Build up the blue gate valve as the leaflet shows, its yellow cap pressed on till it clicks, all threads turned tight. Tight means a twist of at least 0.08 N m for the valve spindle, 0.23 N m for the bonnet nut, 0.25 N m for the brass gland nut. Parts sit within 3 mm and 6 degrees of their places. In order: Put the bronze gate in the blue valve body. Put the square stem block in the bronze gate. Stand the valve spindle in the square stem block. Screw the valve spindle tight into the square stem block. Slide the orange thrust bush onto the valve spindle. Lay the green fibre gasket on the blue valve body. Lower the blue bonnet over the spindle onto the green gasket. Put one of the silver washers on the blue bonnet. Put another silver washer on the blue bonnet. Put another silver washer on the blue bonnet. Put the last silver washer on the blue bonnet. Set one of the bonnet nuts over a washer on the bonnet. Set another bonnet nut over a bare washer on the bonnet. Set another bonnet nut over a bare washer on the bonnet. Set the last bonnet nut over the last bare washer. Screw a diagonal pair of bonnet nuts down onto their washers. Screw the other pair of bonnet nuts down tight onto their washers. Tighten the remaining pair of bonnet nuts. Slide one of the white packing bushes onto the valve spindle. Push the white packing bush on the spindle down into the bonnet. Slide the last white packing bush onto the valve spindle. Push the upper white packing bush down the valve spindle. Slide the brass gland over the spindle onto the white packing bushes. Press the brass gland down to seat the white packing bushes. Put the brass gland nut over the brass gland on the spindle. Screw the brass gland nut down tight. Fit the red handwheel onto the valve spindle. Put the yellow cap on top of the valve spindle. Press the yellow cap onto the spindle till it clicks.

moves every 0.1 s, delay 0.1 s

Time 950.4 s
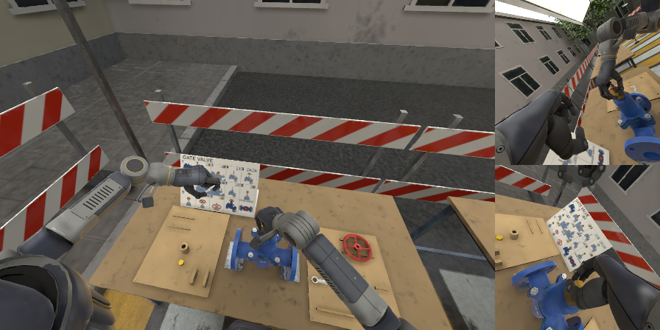C545 R517656325499600500459500591006t534546616i523564624m504571625r490543556l478542551e581629247 L471629346545589509413546481013t518473607i517433607m506457574r490460566l478461559e392597270

R498495499t501499500i500503500m500502500
R496494499
R494493499t500499500
R496492499t497494502i500499500r500499501l500499501
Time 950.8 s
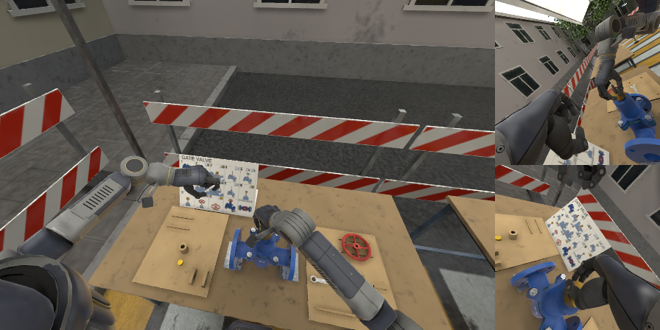C545 R514654325500600500459500591009t534545616i524567624m504573625r490543556l478542551e579628251 L470629346544589509413545481013t518473607i517433607m506457574r490460566l478461559e390598271

R499492499t490487506i500500501m501498500r500500503
R501495498t487484506i500501501m501496500r500498506l501498505
R501498498t487487505i500502501r500499503l501499504
Rt491491503i500502501r500497504
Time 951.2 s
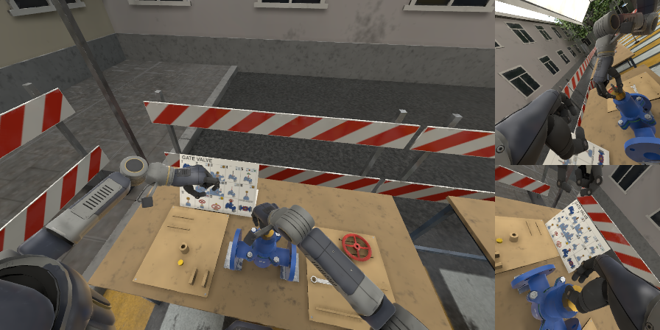C545 R513651325500600500459500591020t526534621i524567624m505571625r490542559l478540553e580627253 L470629346544589509413545481013t518473607i517433607m506457574r490460566l478461559e391598270

Rt494495502m501500501r500498503l500500502
Rr500499503
Rt498499500m501500500r500500502l500500502
Rr500500502
